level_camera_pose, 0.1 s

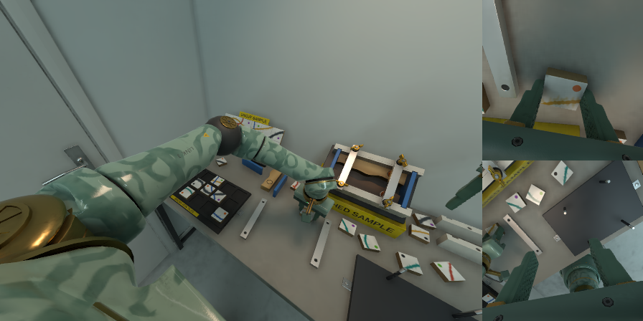R 401 239 143, -1 100 0, 52 0 -85, 64. L 249 523 340, 17 97 15, -70 1 71, 45. Base. Head 36 39. Camera 546, 0 63 78, 100 0 0
R600560286499600500552500415064 L562631335517597515430501571045 B500500500 E500500

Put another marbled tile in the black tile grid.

L562626335517597515430501571035
